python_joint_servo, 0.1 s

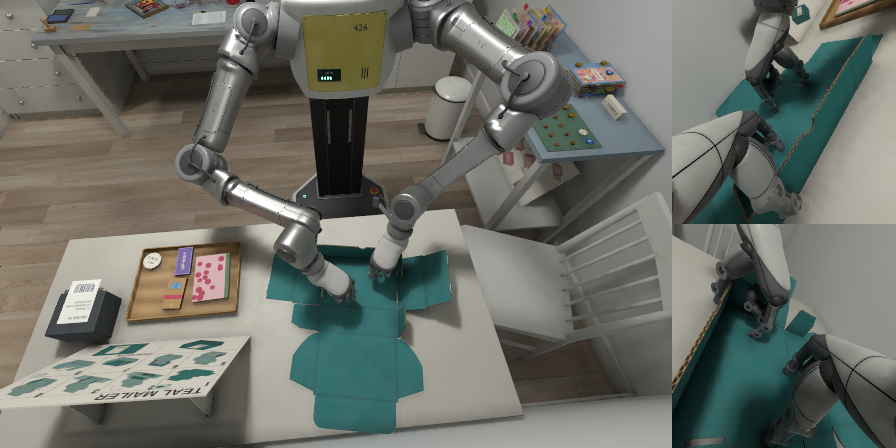R joints 49 37 -60 94 56 -50 6, 673 -66 18, 3 2 -100, 57 82 4, 57, tips 10 -3 134, 16 93 139, 7 48 68, -11 46 60. L joints 94 38 -129 106 31 -27 95, 603 61 24, -11 10 -99, -81 57 15, 45, tips 12 -7 133, 16 -90 134, 7 -47 80, -11 -43 71. Torso joints 729. Base. Camera 963 -89 873, -51 3 -86, 8 100 -1
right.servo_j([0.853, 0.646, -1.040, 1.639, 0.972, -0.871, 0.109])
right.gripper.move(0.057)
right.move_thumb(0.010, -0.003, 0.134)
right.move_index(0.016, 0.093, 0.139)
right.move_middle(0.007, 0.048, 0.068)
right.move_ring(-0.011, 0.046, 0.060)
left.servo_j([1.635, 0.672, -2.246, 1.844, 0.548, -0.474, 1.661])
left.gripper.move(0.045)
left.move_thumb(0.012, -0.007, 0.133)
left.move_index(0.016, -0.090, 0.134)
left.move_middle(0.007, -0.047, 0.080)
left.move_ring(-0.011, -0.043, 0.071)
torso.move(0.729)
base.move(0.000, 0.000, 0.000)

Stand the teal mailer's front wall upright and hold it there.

right.servo_j([0.855, 0.624, -1.061, 1.590, 0.986, -0.874, 0.091])
right.gripper.move(0.040)
right.move_thumb(0.012, 0.043, 0.131)
right.move_index(0.019, 0.062, 0.136)
right.move_ring(-0.011, 0.046, 0.061)
left.servo_j([1.644, 0.635, -2.284, 1.812, 0.613, -0.438, 1.637])
left.gripper.move(0.046)
left.move_thumb(0.013, -0.010, 0.134)
left.move_index(0.017, -0.098, 0.135)
left.move_ring(-0.011, -0.043, 0.072)
torso.move(0.727)
